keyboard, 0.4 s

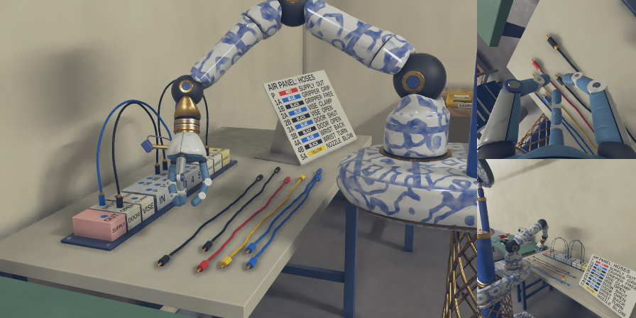R -130 417 1145, -2 89 -45, 16 45 88, 24, tips 0 -20 146, 17 10 146, -17 10 147. Base. Camera 530, -1 27 96, 100 3 0

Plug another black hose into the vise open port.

> a16 f17 s18 k12 e7 j4
